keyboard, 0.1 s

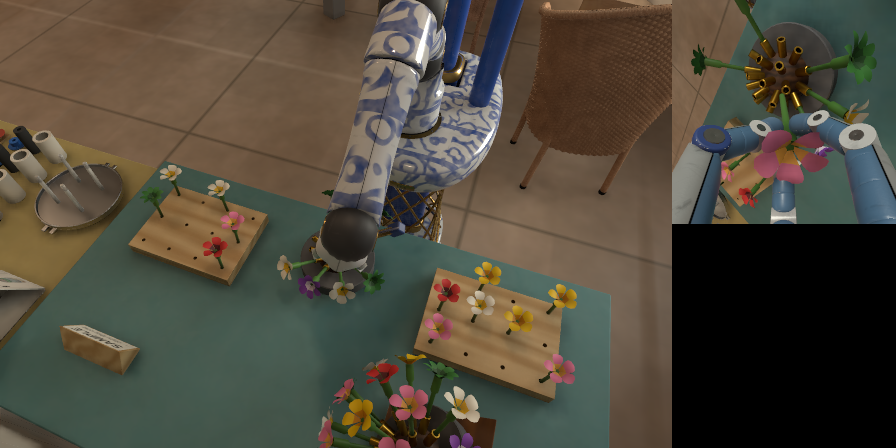R 0 673 435, -4 88 47, -27 45 -85, 8, tips 0 -9 145, 12 7 145, -11 6 145. Base. Camera 867, -1 81 59, 100 1 0

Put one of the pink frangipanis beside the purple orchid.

> f1 x8
